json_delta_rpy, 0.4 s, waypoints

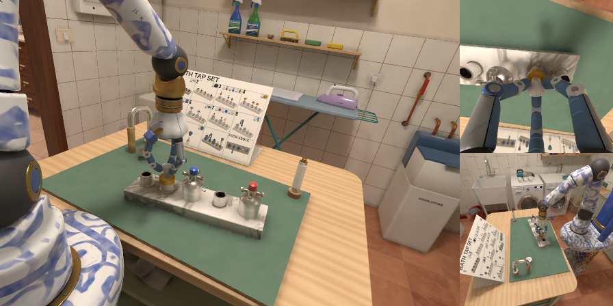R 408 8 109, 0 0 -100, 27 96 0, 21, tips 0 -19 145, 16 9 145, -15 9 145. Base. Camera -48 -334 440, 84 33 -44, 42 -90 13

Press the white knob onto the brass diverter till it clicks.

{"arm": {"position": {"x": 0.0, "y": 0.1, "z": 1.4}, "rotation": {"roll": 0.1, "pitch": 0.2, "yaw": 0.0}, "grip": 0.04, "thumb": {"thumb_x": 0.0, "thumb_y": 17.4, "thumb_z": -8.4}, "index": {"index_x": -22.4, "index_y": -12.6, "index_z": -13.3}, "middle": {"middle_x": 20.5, "middle_y": -12.6, "middle_z": -12.3}}, "base": {"forward": 0.1, "left": 0.0, "turn_left": 0.0}}
